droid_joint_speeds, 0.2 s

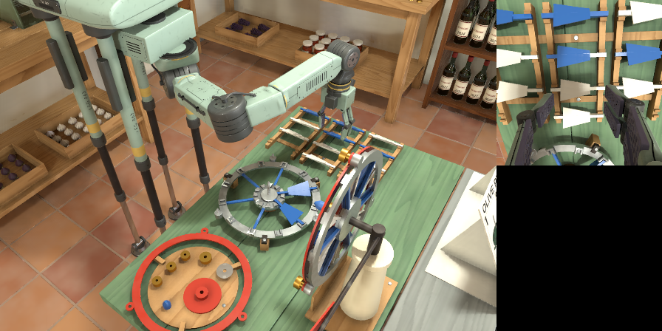R joints 32 101 -81 105 -77 96 -12, 675 174 105, 0 0 -100, 100 -8 0, 72. Torso joints 618. Base. Camera 1052 -776 907, -44 58 -69, 82 56 -5

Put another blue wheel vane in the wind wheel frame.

[-0.42, -0.07, -0.17, -0.16, -0.11, -0.11, 0.10, 0.40, 0.000, 0.000, 0.000, 0.00]
